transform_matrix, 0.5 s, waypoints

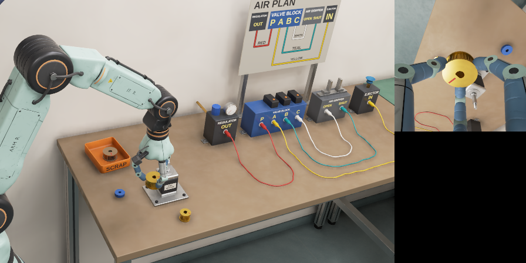R 442 41 1037, 2 1 -100, 2 100 1, 42, tips 0 -29 146, 25 14 146, -25 14 145. Base. Camera -137 -1049 2031, 45 70 -55, 87 -48 11
matrix: -1.000 0.017 0.016 0.442 0.017 1.000 0.007 0.041 -0.016 0.007 -1.000 1.037; gripper: 0.042; thumb: 0.000 -0.029 0.146; index: 0.025 0.014 0.146; middle: -0.025 0.014 0.145
base: 0.000 0.000 0.000

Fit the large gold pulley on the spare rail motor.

matrix: -0.593 0.805 0.006 0.514 0.805 0.593 0.007 0.115 0.002 0.009 -1.000 1.056; gripper: 0.026; thumb: 0.000 -0.006 0.136; index: -0.003 -0.002 0.130; middle: 0.002 -0.002 0.130
